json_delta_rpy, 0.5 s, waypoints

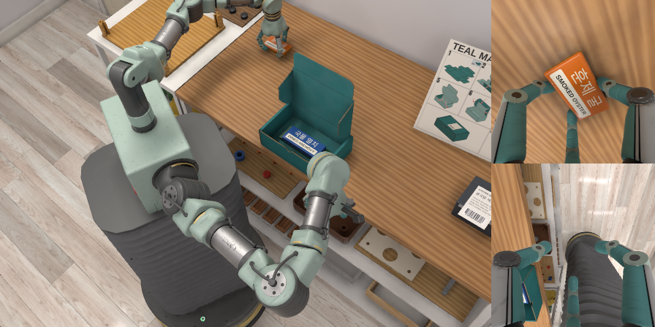R 357 -379 157, 1 0 -100, -100 9 -1, 76, tips 0 -46 146, 40 23 146, -40 23 147. L 580 405 17, 0 0 -100, 91 41 0, 66, tips 0 48 146, 31 -20 146, -31 -20 146. Base. Camera 38 -902 1346, 14 55 -83, 91 -41 -12

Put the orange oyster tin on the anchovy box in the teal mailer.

{"right": {"position": {"x": 0.0, "y": -0.1, "z": 0.0}, "grip": 0.53, "thumb": {"thumb_x": 0.0, "thumb_y": -0.6, "thumb_z": 0.0}, "index": {"index_x": 0.2, "index_y": -0.2, "index_z": -0.1}, "middle": {"middle_x": -0.1, "middle_y": 0.5, "middle_z": 0.2}}, "left": {"position": {"x": -6.2, "y": -6.1, "z": 45.6}, "rotation": {"roll": 0.0, "pitch": -0.1, "yaw": -0.1}, "grip": 0.36, "thumb": {"thumb_x": 0.0, "thumb_y": -14.5, "thumb_z": -2.5}, "index": {"index_x": -2.5, "index_y": 11.1, "index_z": -1.5}, "middle": {"middle_x": 2.9, "middle_y": 12.3, "middle_z": -2.0}}, "base": {"forward": 0.0, "left": 0.1, "turn_left": 0.0}}
